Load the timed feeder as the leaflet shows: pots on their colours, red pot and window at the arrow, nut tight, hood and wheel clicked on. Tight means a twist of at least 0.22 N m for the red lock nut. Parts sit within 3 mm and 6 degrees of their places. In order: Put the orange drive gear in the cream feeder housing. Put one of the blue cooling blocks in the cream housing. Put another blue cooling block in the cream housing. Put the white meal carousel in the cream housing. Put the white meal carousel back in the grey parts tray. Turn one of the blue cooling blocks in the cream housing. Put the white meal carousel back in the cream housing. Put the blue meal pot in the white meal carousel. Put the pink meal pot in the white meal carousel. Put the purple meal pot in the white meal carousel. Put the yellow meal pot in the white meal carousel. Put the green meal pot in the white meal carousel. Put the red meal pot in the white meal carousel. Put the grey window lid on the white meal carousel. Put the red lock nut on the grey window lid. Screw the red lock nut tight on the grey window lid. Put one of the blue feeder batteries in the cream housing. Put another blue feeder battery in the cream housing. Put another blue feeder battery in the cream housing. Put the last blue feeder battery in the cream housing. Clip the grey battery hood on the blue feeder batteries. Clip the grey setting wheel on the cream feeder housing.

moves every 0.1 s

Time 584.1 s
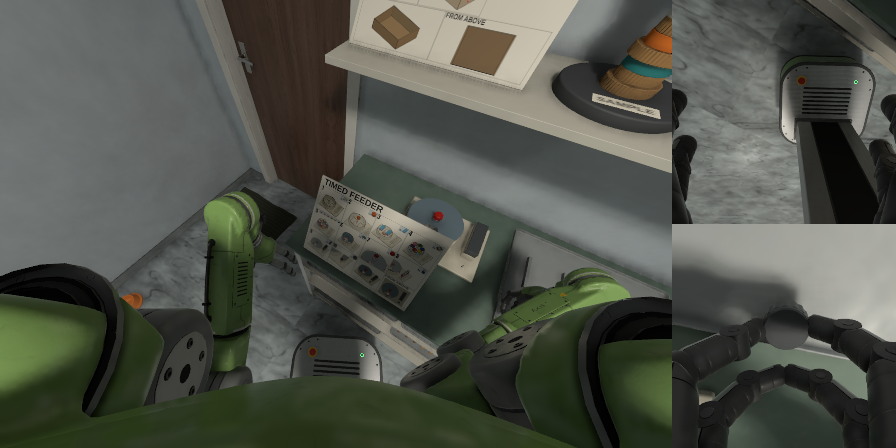C557 R631680286495600501476500403023t518482646i518521646m482505642r482495641e566631251 L449650309499600500600501495126t518574647i518426647m482426647r482574647e450613237

R483488534500467500500
R482488534501467500500
R482488534501467501500
R482488533500467501500
R483489533500468500500
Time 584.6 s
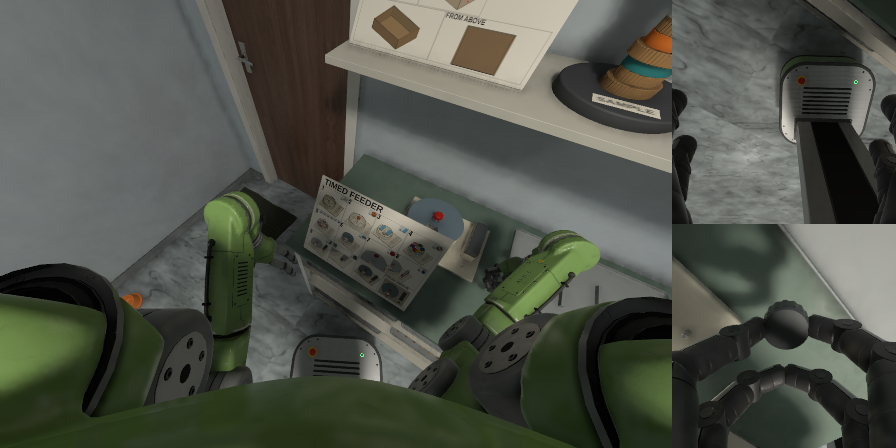C557 R622674304495600497535499406023t518482646i518521646m482505642r482495641e567626257 L449650309499600500600501495126t518574647i518426647m482426647r482574647e450613237

R484490531501471500500
R486491527501475500500
R489495521501480501500
R491499515501485501500
R495500508501492500500
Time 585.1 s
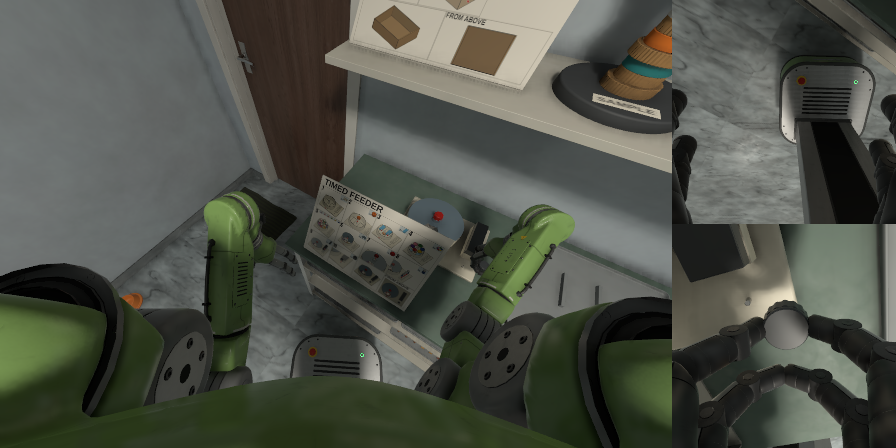C557 R615672317496600496570500429023t518482646i518521646m482505642r482495641e567623263 L449650309499600500600501495126t518574647i518426647m482426647r482574647e450613237

hold
hold
hold
hold
R492507504500500500500
R486515509
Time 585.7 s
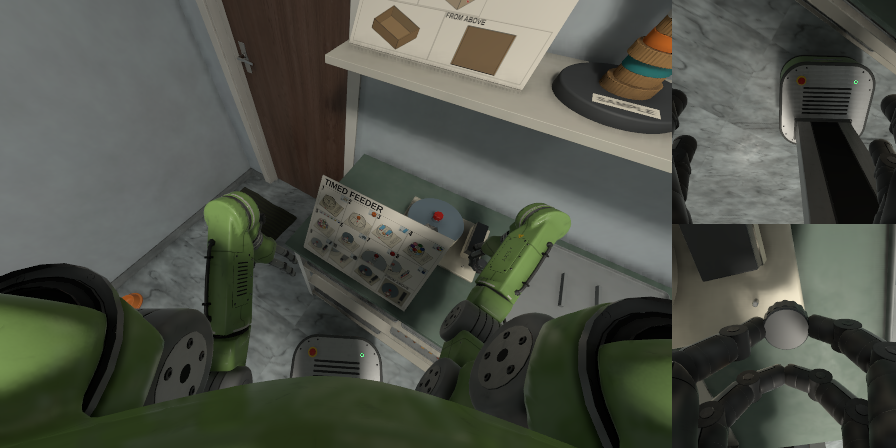C557 R614673318496600496572500430023t518482646i518521646m482505642r482495641e567624263 L449650309499600500600501495126t518574647i518426647m482426647r482574647e450613237

R485519510
R489518507
R492518504
R495517502500500500500
R498513500
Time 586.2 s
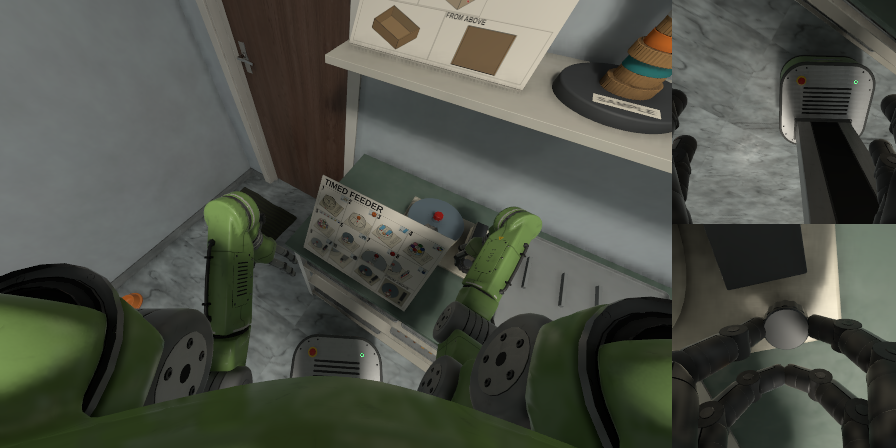C557 R609683322496600496572500430023t518482646i518521646m482505642r482495641e565628264 L449650309499600500600501495126t518574647i518426647m482426647r482574647e450613237

R499508499
R500505499
R499504499
hold
R499502499t501526488i499461479m500478487
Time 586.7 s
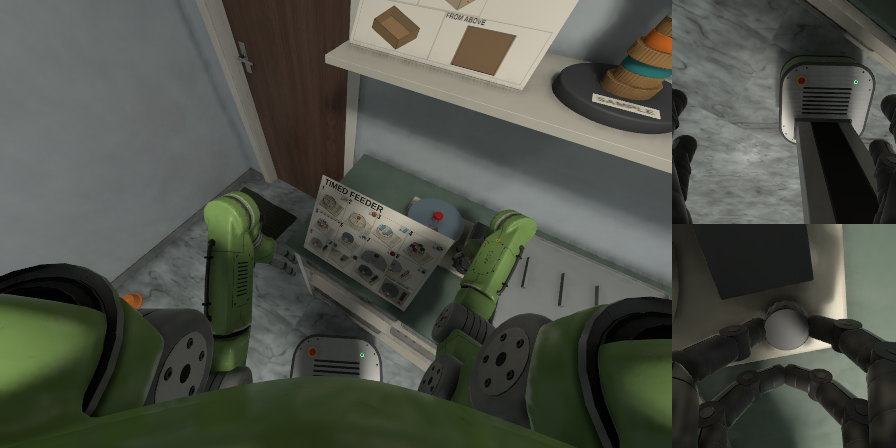C557 R609685322496600496572500430023t518483646i518522646m482505642r482495641e565629264 L449650309499600500600501495126t518574647i518426647m482426647r482574647e450613237

Ri499460479r500522487
hold
hold
R500502500
R500501500i499461480
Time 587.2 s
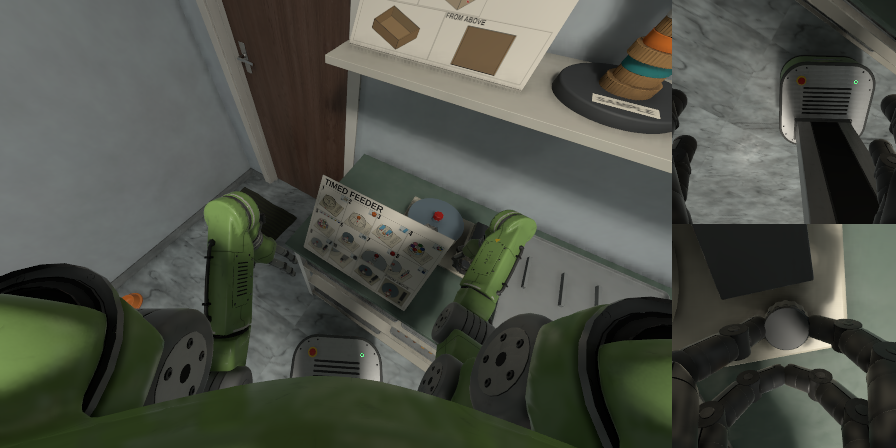C557 R609685322497600496572500430023t519483646i518522646m482505642r482495642e565629264 L449650309499600500600501495126t518574647i518426647m482426647r482574647e450613237

R500501500
R499501500
R498501500
R497501499
R497501497
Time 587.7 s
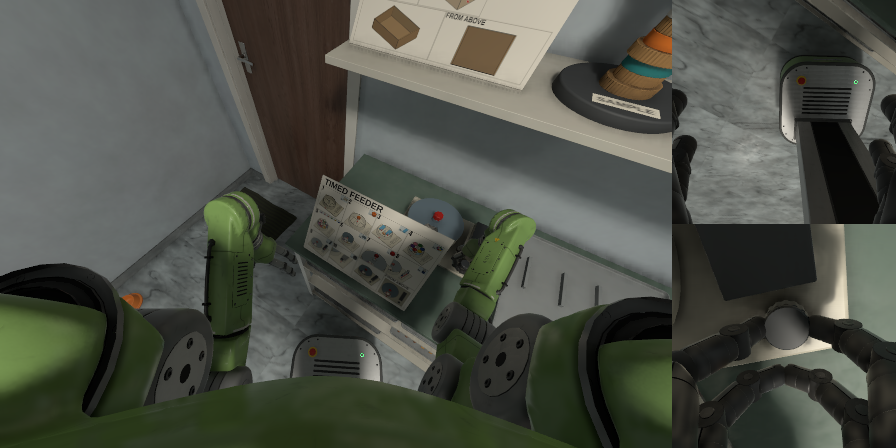C557 R609685323497600496572500430023t519483646i518522646m482505642r482495642e565629264 L449650309499600500600501495126t518574647i518426647m482426647r482574647e450613237

R498501496
R500501496t500525488i499461480m500479487r500521488
R502499497
R502499498
R503499499
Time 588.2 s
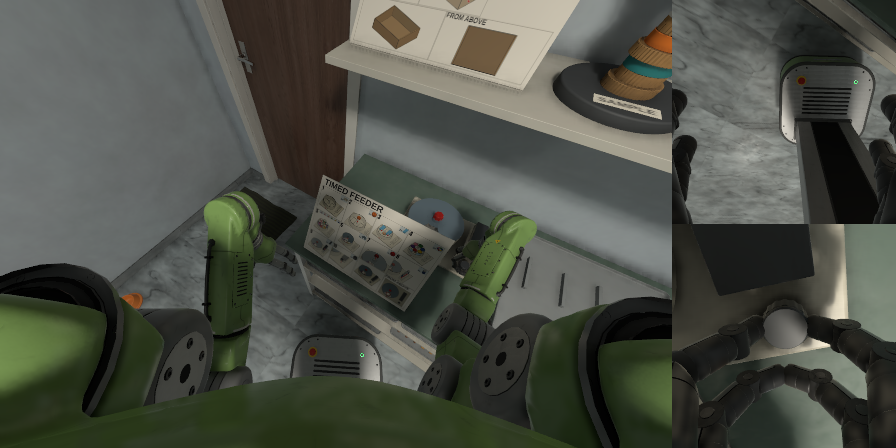C557 R609686321496600496572500430023t519482646i518521646m482505642r482495642e565629263 L449650309499600500600501495126t518574647i518426647m482426647r482574647e450613237

R503499500
R503499500
R502499501
R501499502
R500499502
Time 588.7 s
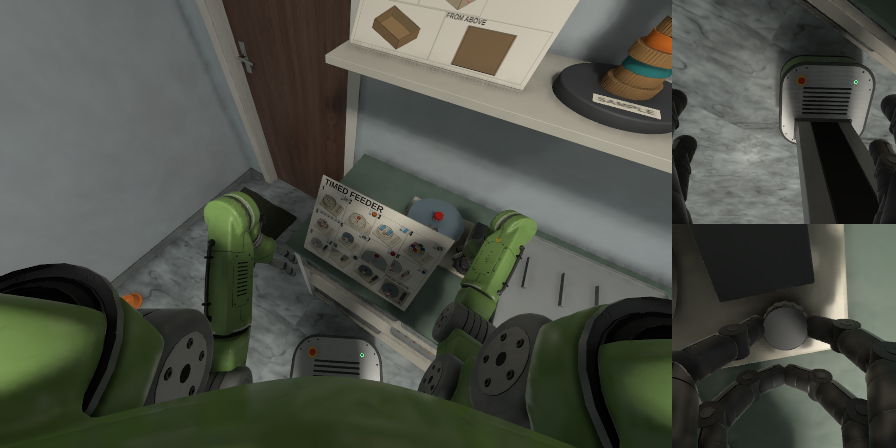C557 R609686322496600496572500430023t519482646i518521646m482505642r482495642e565629264 L450650309499600500600501495126t518574647i518426647m482426647r482574647e450613237

R498499502
R497499500
R497499499
R498499498
R499499497
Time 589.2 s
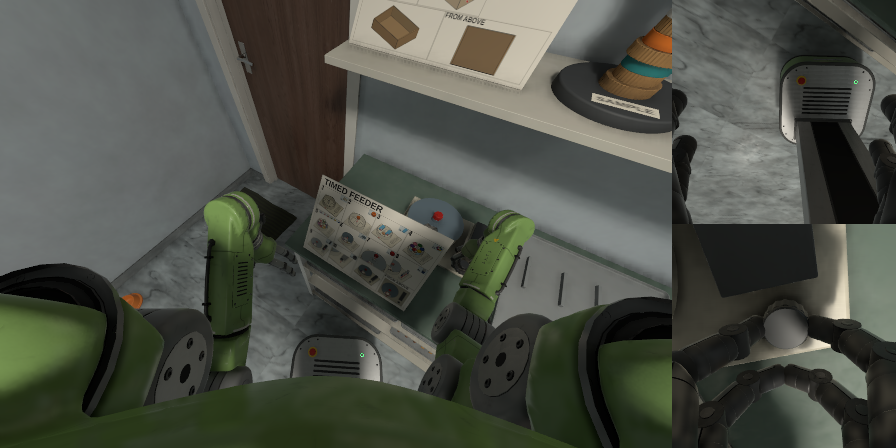C557 R608686322496600496572500430023t519482646i518521646m482505642r482495642e564629264 L449650309499600500600501495126t518574647i518426647m482426647r482574647e450613237

R500499498
R502499500
hold
hold
R500500499
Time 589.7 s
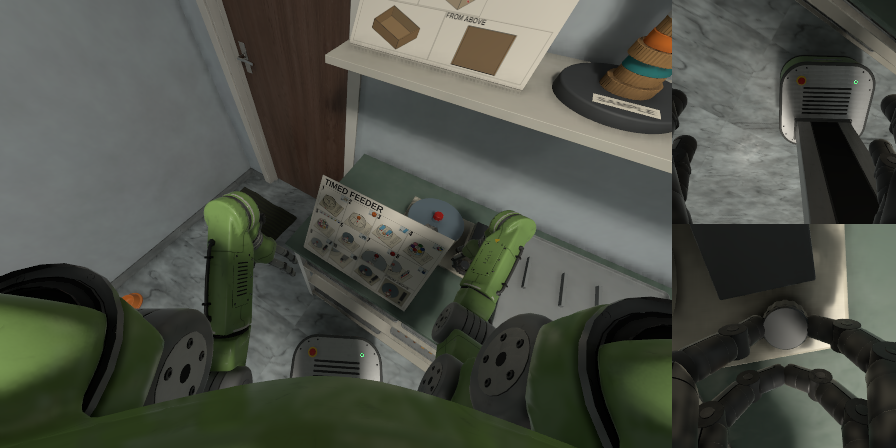C557 R609686322496600496572500430023t519482646i518521646m482505642r482495642e565629264 L449650309499600500600501495126t518574647i518426647m482426647r482574647e450613237

hold
hold
hold
R500502499
R500504499
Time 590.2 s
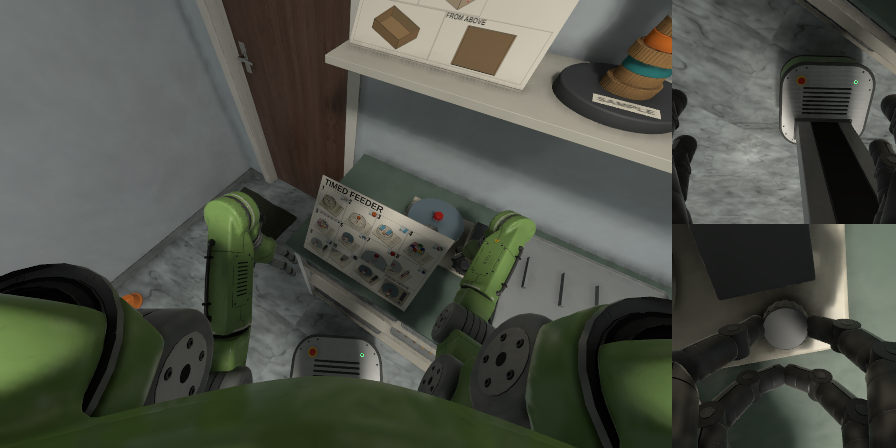C557 R609686322496600496572500430023t519482646i518521646m482505642r482495642e565629263 L449650309499600500600501495126t518574647i518426647m482426647r482574647e450613237

R500504500
R500504500
R500504499
R500505499
R500506499
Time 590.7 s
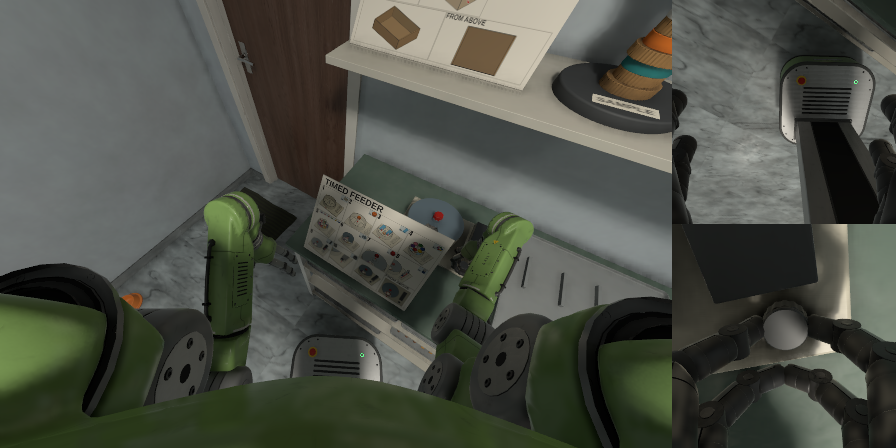C557 R609688322497600496572500430023t519482646i518521646m482505642r482495642e565630264 L450650309500600500600500495126t518574647i518426647m482426647r482574647e450613237

R500507499
R501508499
R501508499
R501509499
hold
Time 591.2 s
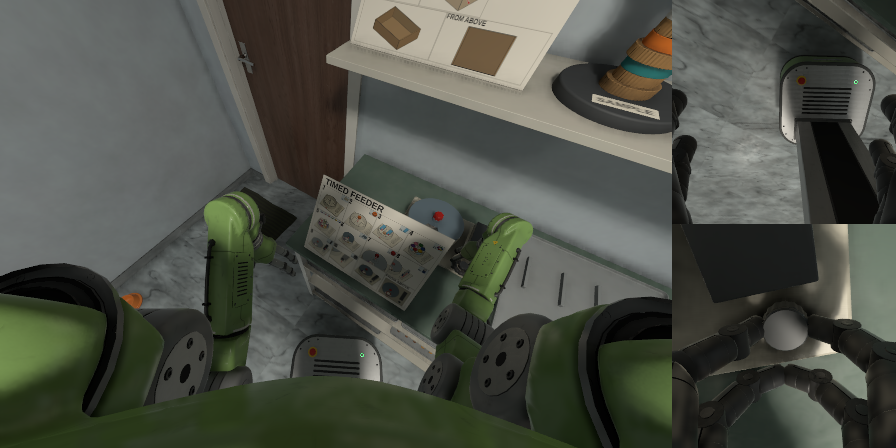C557 R610688323497600497572500430023t519482646i518521646m482505642r482495642e565630264 L450650309500600500600500495126t518574647i518426647m482426647r482574647e451613238

R501506499t500527487r500521487
R501503499
R501500500
R501498500
R500496499
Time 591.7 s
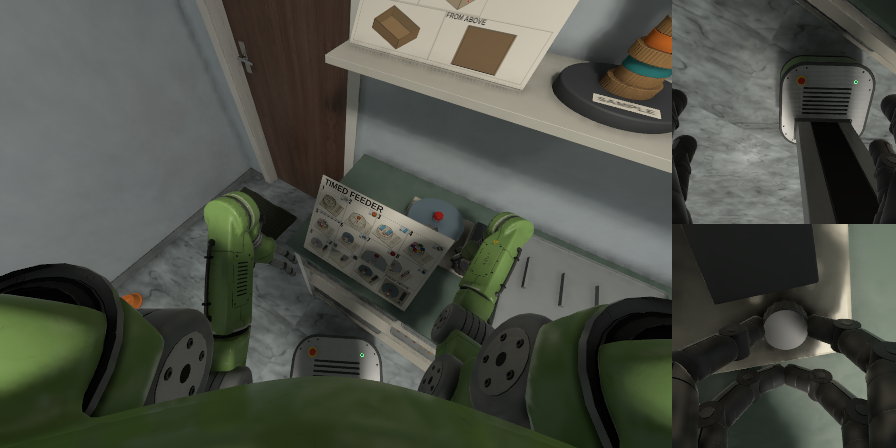C557 R609687322496600496572500430023t518482646i518521646m482505642r482495642e565630263 L449650309499600500600501495126t518574647i518426647m482426647r482574647e450613237

R500495499
R501495500
hold
hold
Rt500514495i500479493m500489495r500511495
R500497500t500501500i500499500m500499500r500501500
